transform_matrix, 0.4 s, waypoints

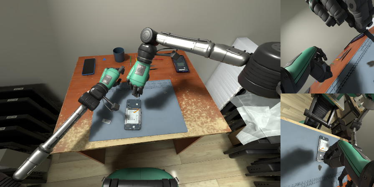R 469 1 848, 9 5 -99, -92 39 -6, 0, tips 13 38 125, 21 48 122, 4 53 122, -9 33 67, -19 34 62. L 590 99 824, 73 -26 -63, -52 38 -76, 10, tips 17 -29 107, 18 -65 108, 6 -43 74, -10 -40 66, -21 -40 60. Base. Head 0 44. Camera 148 0 1258, 60 0 -80, 0 -100 0
right matrix: -0.388 -0.917 0.092 0.469 -0.918 0.394 0.052 0.001 -0.084 -0.064 -0.994 0.848; gripper: 0.000; thumb: 0.013 0.038 0.125; index: 0.021 0.048 0.122; middle: 0.004 0.053 0.122; ring: -0.009 0.033 0.067; little: -0.019 0.034 0.062
left matrix: -0.440 -0.524 0.730 0.590 -0.887 0.383 -0.259 0.099 -0.144 -0.761 -0.633 0.824; gripper: 0.010; thumb: 0.017 -0.029 0.107; index: 0.018 -0.065 0.108; middle: 0.006 -0.043 0.074; ring: -0.010 -0.040 0.066; little: -0.021 -0.040 0.060
base: 0.000 0.000 0.000
head: 0.003 0.766

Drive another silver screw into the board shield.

right matrix: -0.388 -0.917 0.092 0.470 -0.918 0.394 0.052 0.001 -0.083 -0.064 -0.994 0.846; thumb: 0.011 0.046 0.122; index: 0.020 0.047 0.122; middle: 0.005 0.049 0.120; little: -0.018 0.034 0.063
left thumb: 0.017 -0.028 0.107; ring: -0.010 -0.040 0.065
head: 0.004 0.766
